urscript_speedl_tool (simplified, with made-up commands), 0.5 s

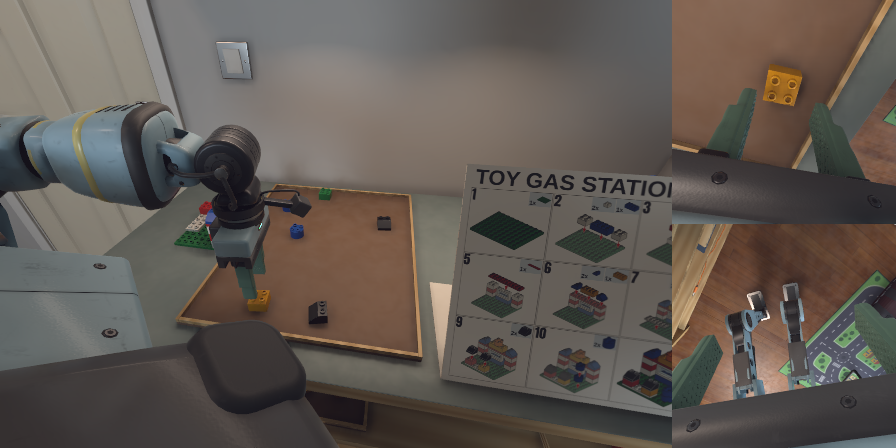R 249 245 -69, 0 100 0, 60 0 -80, 110. L -134 353 354, -1 100 0, -4 -1 -100, 45. Base. Head 53 34. Camera 423, 0 57 82, 100 0 0

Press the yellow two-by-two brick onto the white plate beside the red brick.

right: speedl(in_tool([0.000, 0.000, 0.000, 0.00, 0.00, 0.00]), a=5)
right: rq_move(0)
left: speedl(in_tool([-0.005, -0.003, 0.069, 0.00, 0.00, -0.02]), a=5)
left: rq_move(150)
set_base([0.000, 0.000, 0.000])
set_head([0.00, 0.00])
